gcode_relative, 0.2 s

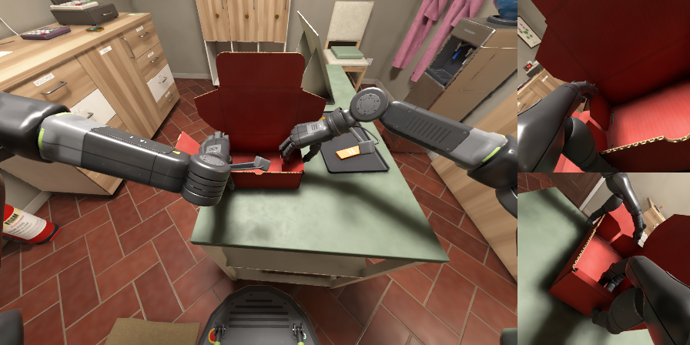R 522 -109 55, 9 13 -99, 2 99 14, 31, tips 16 26 124, 24 73 125, 6 73 125, -10 41 62, -22 39 57. L 507 92 58, 35 -2 -94, -92 -19 -34, 96, tips 15 27 115, 21 -120 116, 4 -120 117, -12 -121 113, -29 -117 92. Base. Head 0 41. Camera 167 0 441, 62 0 -78, 1 -100 0

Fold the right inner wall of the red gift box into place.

T1 G91 G1 X0.1 Y-1.5 Z0.7 A-2.1 B-0.2 C0.0 S13.4
T1 M100 (thumb) 0.1 1.1 -1.0
T1 M100 (index) 0.1 -2.0 -0.8
T2 M100 (thumb) 0.5 0.1 -1.1
